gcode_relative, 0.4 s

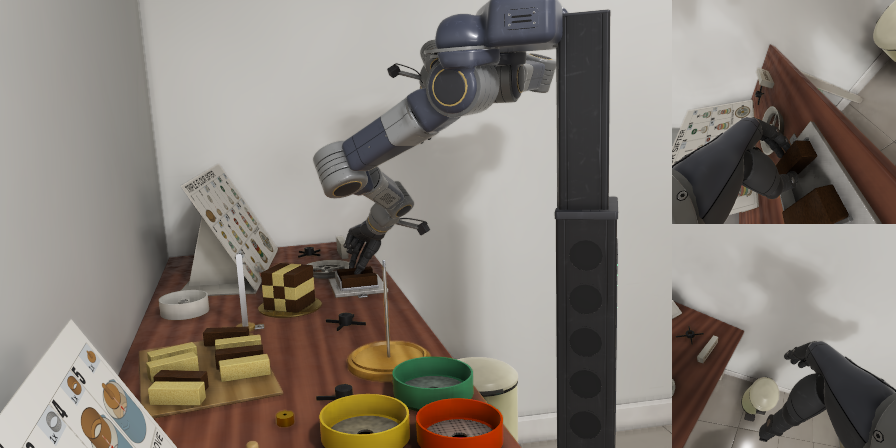R 319 -406 346, 12 5 -99, 29 -96 -2, 96, tips 15 -12 123, 21 106 124, 4 106 125, -13 107 122, -28 104 102. L 440 -174 39, 42 23 -88, -49 87 -1, 27, tips 15 -24 125, 24 -66 126, 7 -67 125, -10 -41 60, -21 -40 54. Base. Camera -161 1474 515, 36 -91 -20, -93 -35 -7

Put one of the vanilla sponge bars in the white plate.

T2 G91 G1 X0.4 Y24.8 Z41.2 A0.0 B0.0 C0.0 S41.1
T2 M100 (thumb) 0.0 4.4 -0.1
T2 M100 (index) 0.0 -6.8 -0.1
T2 M100 (middle) 0.0 -6.8 -0.1
T2 M100 (ring) 0.3 -0.5 2.8
T2 M100 (little) -0.1 1.1 4.8
